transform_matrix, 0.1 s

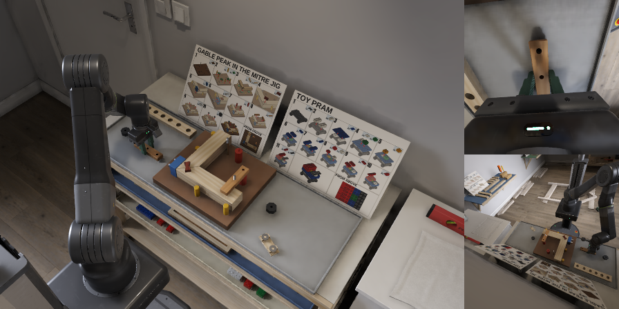R 500 290 24, 0 0 -100, -100 1 0, 29. Base. Camera -173 -611 1226, 53 39 -75, 59 -80 0
matrix: -0.007 -1.000 -0.001 0.500 -1.000 0.007 0.002 0.290 -0.002 0.001 -1.000 0.024; gripper: 0.029
base: 0.000 0.000 0.000

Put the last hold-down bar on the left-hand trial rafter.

matrix: -0.007 -1.000 -0.002 0.500 -1.000 0.007 0.002 0.289 -0.002 0.002 -1.000 0.033; gripper: 0.000
